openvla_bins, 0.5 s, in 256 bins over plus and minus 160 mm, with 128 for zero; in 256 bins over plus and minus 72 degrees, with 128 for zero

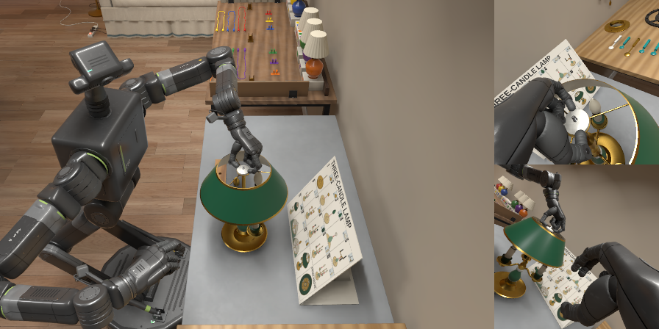R -191 243 992, 43 22 87, 51 -86 -3, 49, tips 15 15 124, 24 79 125, 6 78 125, -10 40 66, -22 39 60. L -12 22 1232, -16 90 41, -85 -34 41, 20, tips 17 -22 107, 17 -70 108, 6 -45 64, -10 -42 57, -21 -41 52. Base. Camera 1197, 0 -73 -69

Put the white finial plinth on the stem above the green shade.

128 128 128 128 128 128 130 128 128 128 128 128 128 128 128 128 128 128 128 128 128 128 128 128 128 128 129 129 54 128 131 129 127 123 129 128 128 127 128 128 128 128 128 128 128 128 128
